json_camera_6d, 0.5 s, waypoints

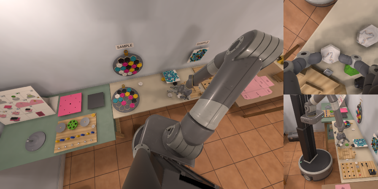R 380 13 948, -1 42 91, -78 -57 25, 36, tips 0 -32 158, 30 116 163, 0 27 160, -30 114 165. Base. Head 19 64. Camera 878, 0 -43 -90
{"arm": {"position": [0.380, 0.013, 0.948], "rotation": [-0.620, 0.708, -0.339, -0.784, -0.567, 0.251], "gripper": 0.036, "thumb": [0.000, -0.032, 0.158], "index": [0.030, 0.116, 0.163], "middle": [0.000, 0.027, 0.160], "ring": [-0.030, 0.114, 0.165]}, "base": [0.000, 0.000, 0.000], "head": [0.327, 1.121]}

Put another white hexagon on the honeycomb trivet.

{"arm": {"position": [0.307, 0.012, 0.922], "rotation": [-0.637, 0.696, -0.332, -0.771, -0.583, 0.257], "gripper": 0.021, "thumb": [0.000, -0.030, 0.158], "index": [0.030, 0.111, 0.168], "middle": [0.000, 0.024, 0.159], "ring": [-0.030, 0.110, 0.168]}, "base": [0.000, 0.000, 0.000], "head": [0.325, 1.120]}
